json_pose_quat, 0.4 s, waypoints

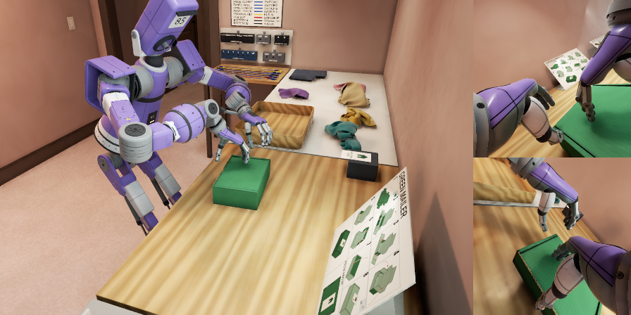R 431 4 107, -6 -6 -100, 75 65 -9, 88, tips 14 -4 125, 21 99 126, 4 99 125, -12 99 122. L 491 110 136, 37 -30 -88, -87 21 -44, 54, tips 14 -11 125, 21 -79 125, 4 -79 125, -13 -80 121. Base. Camera 1036 -959 701, -46 76 -46, 86 51 -1
{"right": {"position": [0.431, 0.004, 0.107], "rotation": [0.017, -0.414, -0.909, 0.039], "gripper": 0.088, "thumb": [0.014, -0.004, 0.125], "index": [0.021, 0.099, 0.126], "middle": [0.004, 0.099, 0.125], "ring": [-0.012, 0.099, 0.122]}, "left": {"position": [0.491, 0.110, 0.136], "rotation": [0.058, -0.580, 0.777, -0.239], "gripper": 0.054, "thumb": [0.014, -0.011, 0.125], "index": [0.021, -0.079, 0.125], "middle": [0.004, -0.079, 0.125], "ring": [-0.013, -0.080, 0.121]}, "base": [0.000, 0.000, 0.000]}

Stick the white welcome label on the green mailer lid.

{"right": {"position": [0.432, 0.004, 0.127], "rotation": [0.010, -0.413, -0.910, 0.024], "thumb": [0.015, -0.004, 0.125], "index": [0.022, 0.100, 0.126], "middle": [0.004, 0.098, 0.125], "ring": [-0.012, 0.098, 0.122]}, "left": {"position": [0.490, 0.113, 0.144], "rotation": [0.059, -0.580, 0.777, -0.239], "gripper": 0.050, "thumb": [0.015, -0.013, 0.124], "middle": [0.004, -0.080, 0.126]}}
